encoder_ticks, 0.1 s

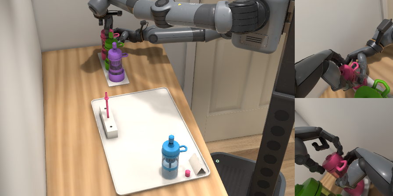R joints 19 -5 -12 65 16 -6 65, 720 -33 89, 52 82 -25, 84 -54 0, 50, tips 17 12 124, 26 78 125, 6 78 124, -14 43 57. L joints 78 11 -64 29 103 -56 -50, 719 -29 148, 0 -1 -100, -33 94 -1, 53, tips 18 -10 124, 26 -79 125, 6 -81 125, -14 -43 56. Torso joints 772. Camera -85 1511 1183, 28 -72 -64, -93 -37 0
2269,1994,1917,2792,2230,1979,2789,50,17,12,124,26,78,125,6,78,124,-14,43,57,2935,2177,1315,2382,3224,1413,1481,53,18,-10,124,26,-79,125,6,-81,125,-14,-43,56,772

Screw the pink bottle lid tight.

2270,2001,1909,2793,2237,1979,2792,35,19,42,118,26,63,122,5,62,120,-13,43,57,2935,2176,1318,2379,3225,1410,1474,57,18,-9,124,26,-82,125,6,-84,125,-13,-43,56,772
